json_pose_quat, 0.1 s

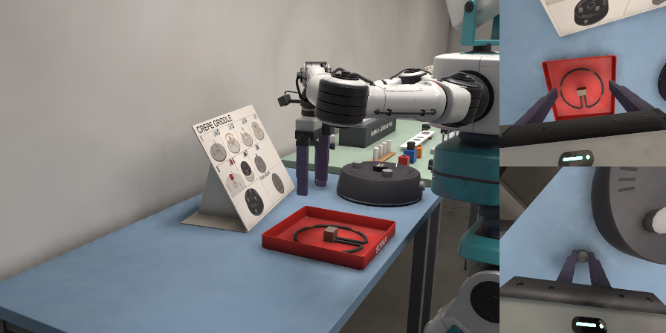R 560 -106 15, 0 0 -100, -74 67 0, 29. L 351 298 138, 0 0 -100, 18 -98 0, 128. Base. Camera -293 1393 502, 59 -77 -25, -79 -61 0
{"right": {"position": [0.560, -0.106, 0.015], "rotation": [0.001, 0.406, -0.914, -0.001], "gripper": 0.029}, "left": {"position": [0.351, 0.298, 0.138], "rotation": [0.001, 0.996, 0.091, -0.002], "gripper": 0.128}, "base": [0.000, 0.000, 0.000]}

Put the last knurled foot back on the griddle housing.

{"right": {"position": [0.560, -0.106, 0.032], "rotation": [0.001, 0.457, -0.890, -0.001], "gripper": 0.000}}
